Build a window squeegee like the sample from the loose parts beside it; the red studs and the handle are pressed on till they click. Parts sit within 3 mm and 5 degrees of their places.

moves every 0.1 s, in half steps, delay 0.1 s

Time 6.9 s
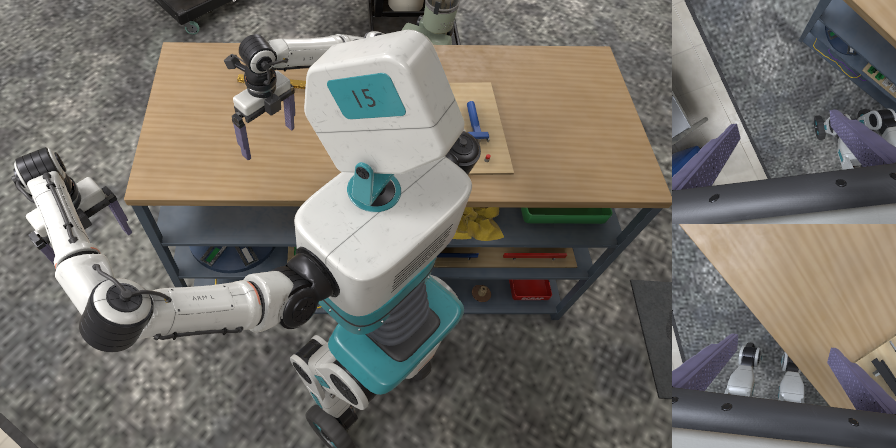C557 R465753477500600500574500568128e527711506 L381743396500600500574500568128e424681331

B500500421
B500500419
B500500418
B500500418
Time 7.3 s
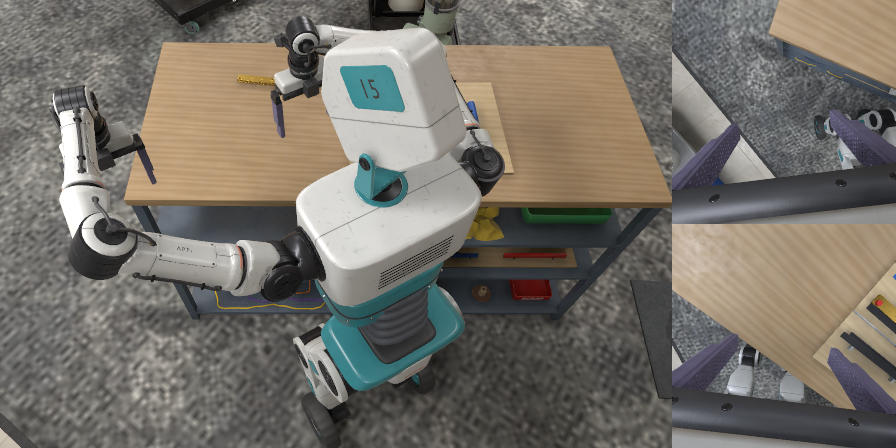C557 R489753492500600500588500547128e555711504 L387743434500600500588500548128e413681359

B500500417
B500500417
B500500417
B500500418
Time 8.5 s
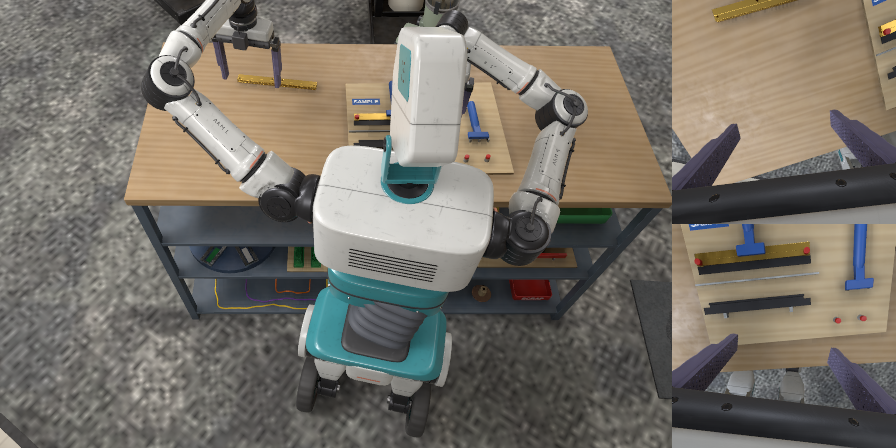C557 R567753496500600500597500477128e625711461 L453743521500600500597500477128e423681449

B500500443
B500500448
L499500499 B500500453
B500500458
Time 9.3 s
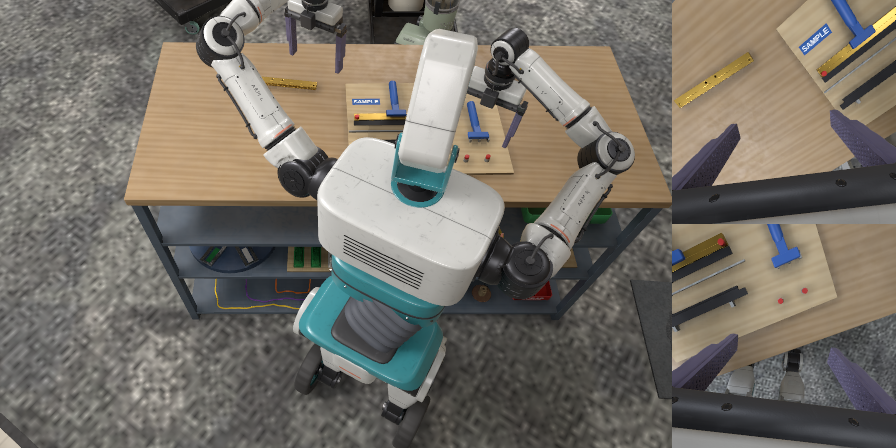C557 R595753483500600500587500450128e642711431 L492743538500600500587500451128e444681479

L497500500 B500500486
R497500500 B500500492
hold
hold
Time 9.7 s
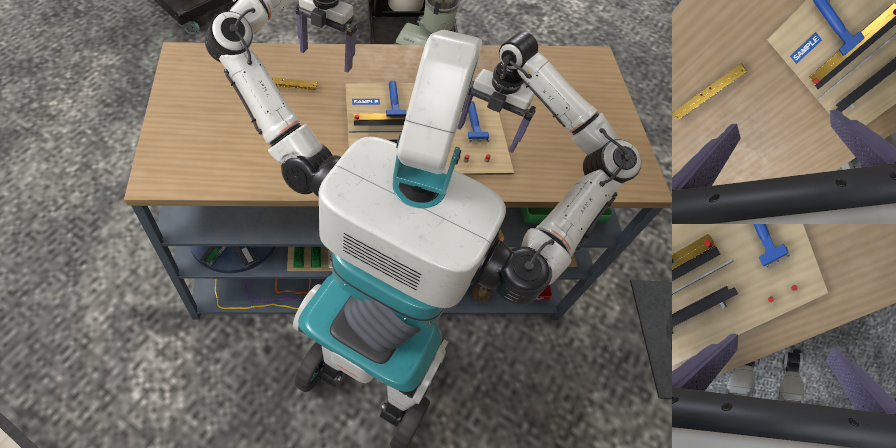C557 R598753481500600500585500447128e643711426 L497743539500600500585500447128e448681483

hold
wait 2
L496500502
L489498503
L480496506501498499500
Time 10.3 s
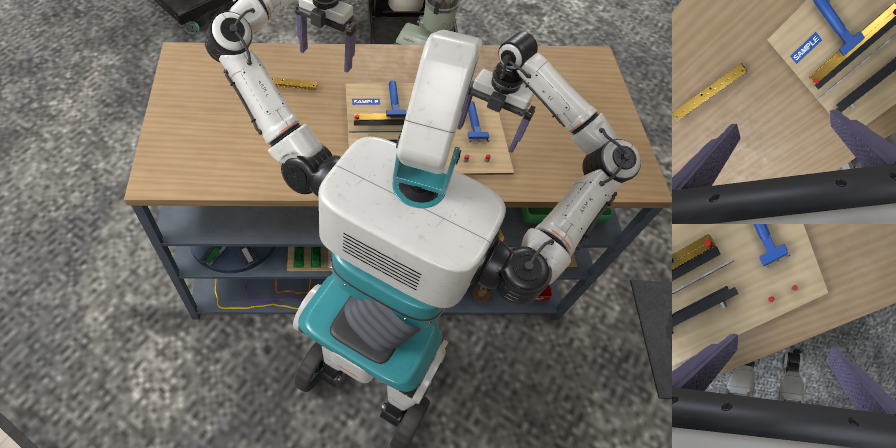C557 R598753481500600500585500447128e643710426 L497743540500600500585500447128e448682483

L471494511503496497500e484504488
L462494514504498496500e481504485
L455494513504498496500e475506482
L445496515504496496500e473510483
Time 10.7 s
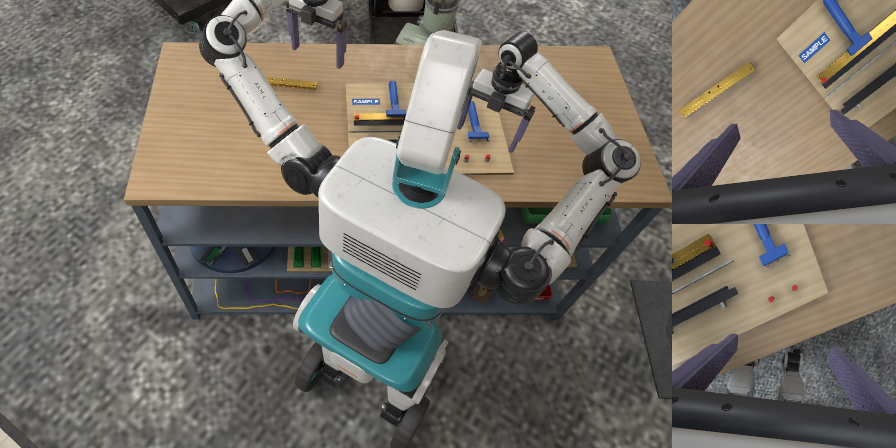C557 R598753481500600500585500447128e643711426 L491742542502600502586499449128e444683481

L438498516503496494500e470516483
L433502514503496494500e468520481
L428506512504496493500e465524479
L428512510503498491500e464530480
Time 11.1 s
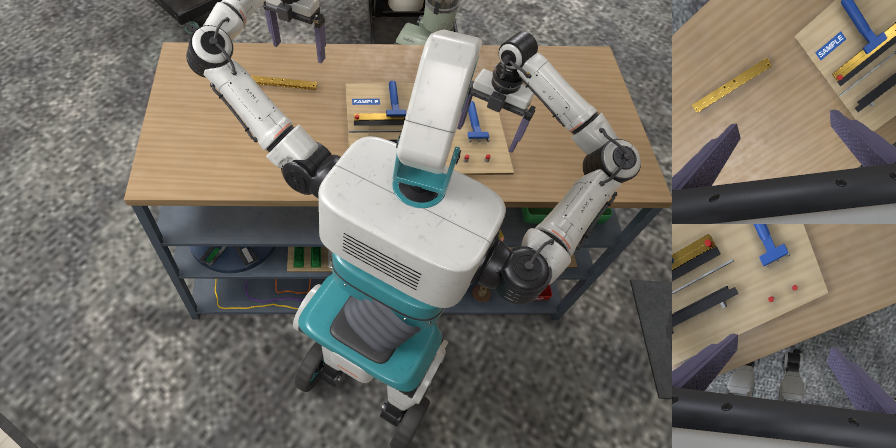C557 R598753481500600500585500447128e643711426 L477742545507600505587496451128e437686477

L427518508501500490500e465534481
L427528505501500490500e467538483
L431536504501502490500e468544484
L438546502500504492500e473548491
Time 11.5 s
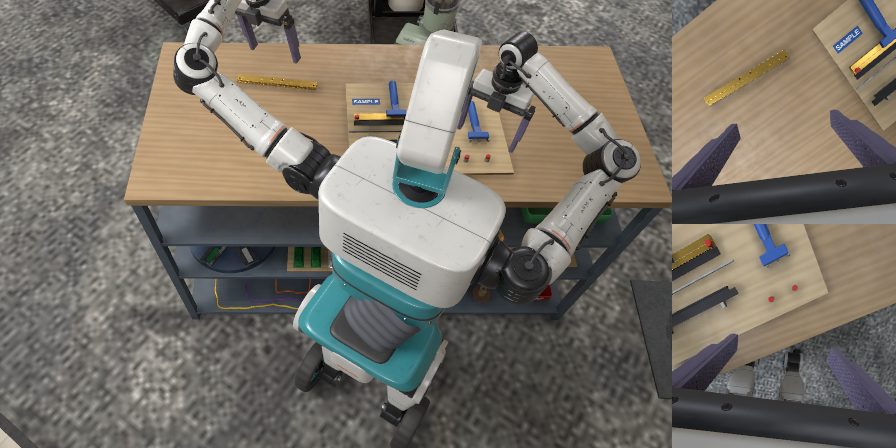C557 R598753481500600500585500447128e643711426 L461746547516599506587489452128e429694472

L448554500498508490500
L459560500498510490500
L470564502498512490500e487556502
L483568503498516490500e493562513
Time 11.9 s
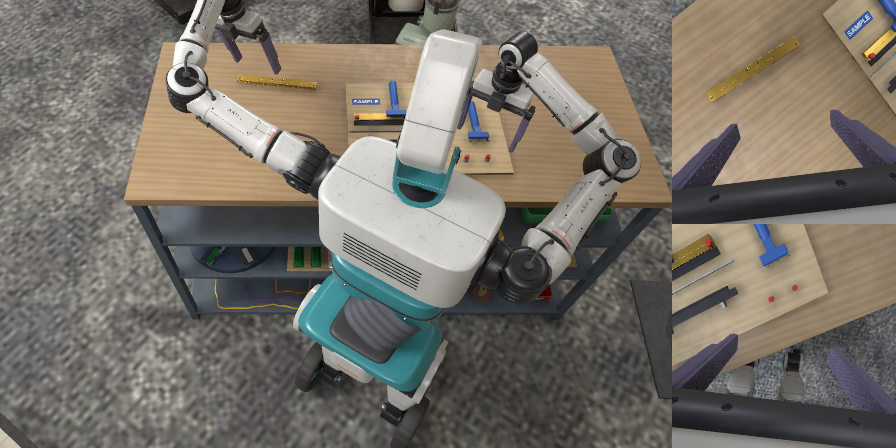C557 R598753481500600500585500447128e643710426 L449757547525597505583481447128e424706471

L496570504498520490500e499558516
L507568507500524492500e505552521
L520562511501526493500e511546529
L529556516501528496500e519544532
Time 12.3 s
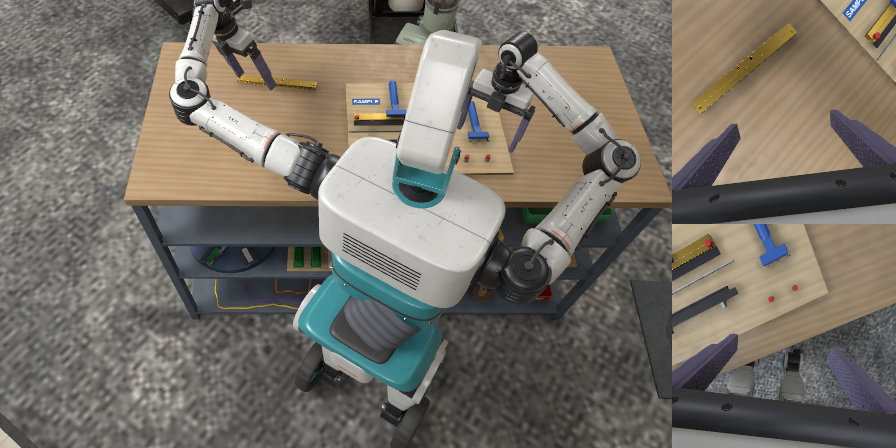C557 R598753481500600500585500447128e643711426 L448773548533594500572474435128e423719474

L536550517501530496500e524540536
Re499498499 L540542518503532497500e528528537
L543532524506534500500e531518540
L549522529509538503500e535510541
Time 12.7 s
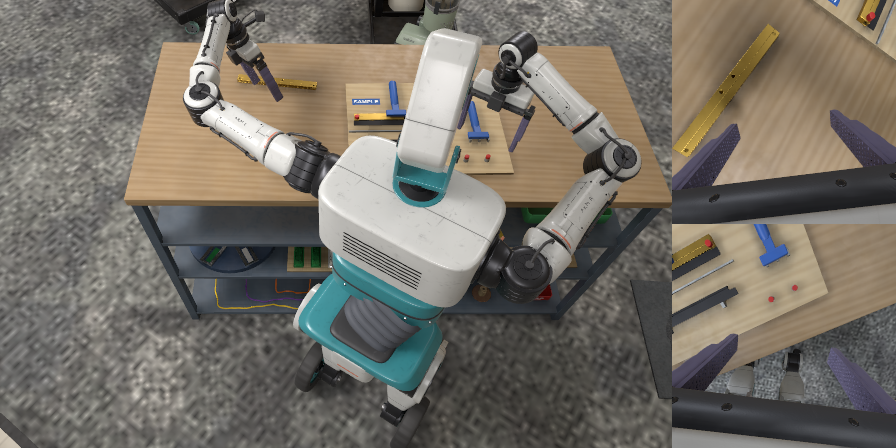C557 R598753481500600500585500447128e643710426 L455784552536593492555472421128e428727482

L546512530509536505500e537502540
L539506528509532505500e535494538
L535498530509532508500e537486534
L532490533512532511500e535486530
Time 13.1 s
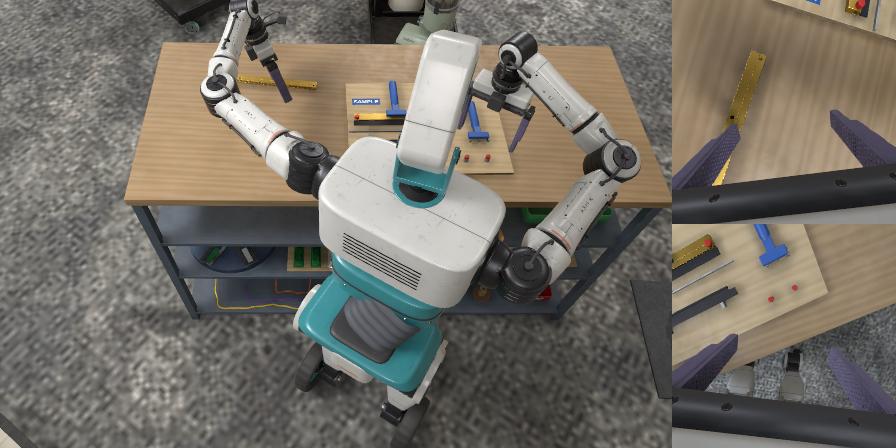C557 R598753481500600500585500447128e643710426 L465787558531594489531479407128e437728491

L528482532510530512500e532482527
Re499500501 L521478530510526512500e532476524
L515474531512524514500e529476519
L512472528512522514500e525476515
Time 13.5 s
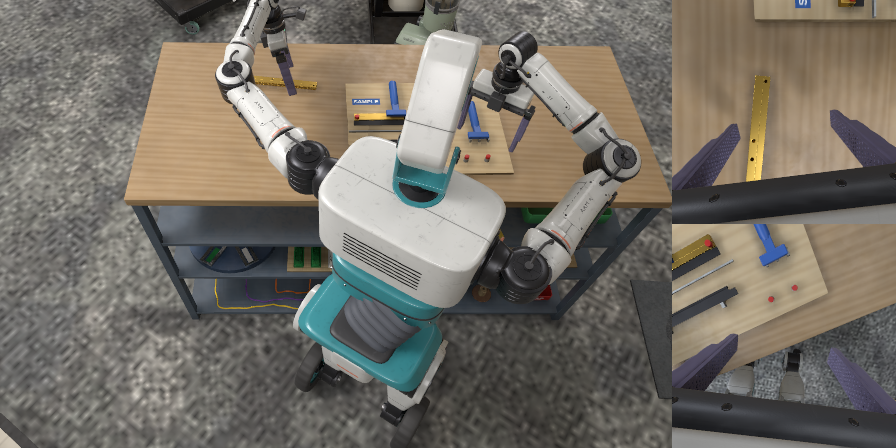C557 R598753481500600500585500447128e643710426 L471784565520598490510488401128e445724498

L509472525509520514500e526472513
L504474523509516514500e522472512
L502480518507514512500e516482507
L500488514506512511500e510486501
